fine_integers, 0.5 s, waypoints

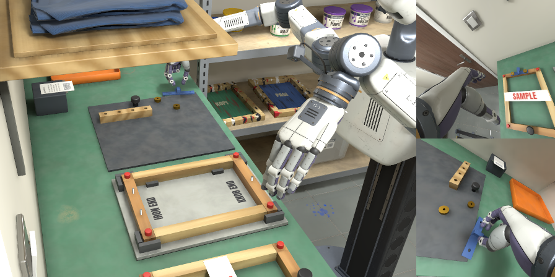R 308 -742 56, 2 13 -99, 92 -39 -3, 22, tips 15 28 125, 24 65 126, 6 65 125, -10 40 66, -21 39 60. L 611 254 412, 0 0 -100, -97 -24 0, 96, tips 15 12 123, 21 -106 124, 4 -106 125, -13 -107 122, -28 -104 102. Base. Camera 1096 750 924, -44 -70 -56, -86 50 5
30815,-74210,5606,-25400,-16764,-1326,2228,1530,2804,12463,2386,6522,12565,619,6542,12526,-987,4025,6625,-2146,3906,5952,61136,25444,41169,24697,-19407,46,9600,1506,1198,12309,2108,-10566,12423,399,-10620,12529,-1252,-10689,12155,-2814,-10438,10221,0,0,0

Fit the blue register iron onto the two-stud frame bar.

31053,-73754,2714,-25414,-16783,-1453,2206,1537,2787,12465,2384,6529,12564,616,6523,12527,-989,4029,6651,-2120,3939,5936,61149,25464,41160,24696,-19407,47,9600,1506,1198,12309,2108,-10566,12423,399,-10620,12530,-1252,-10689,12155,-2814,-10438,10221,1,3,2
